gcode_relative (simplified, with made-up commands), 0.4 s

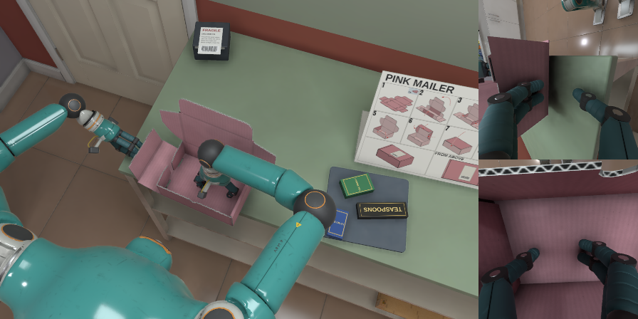R 445 -42 19, 0 0 -100, 7 100 0, 60, tips 0 -38 145, 12 39 146, -12 38 146. L 462 228 37, -6 -74 -67, 5 67 -74, 44, tips 0 31 145, 12 -30 146, -12 -30 147. Base. Camera 10 -302 1232, 41 17 -90, 35 -94 -2

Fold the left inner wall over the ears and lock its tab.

T1 G91 G1 X0.0 Y0.0 Z0.0 A0.0 B0.0 C0.0 S57.8
T2 G91 G1 X-2.9 Y-40.1 Z5.4 A-14.1 B0.9 C-0.1 S44.6
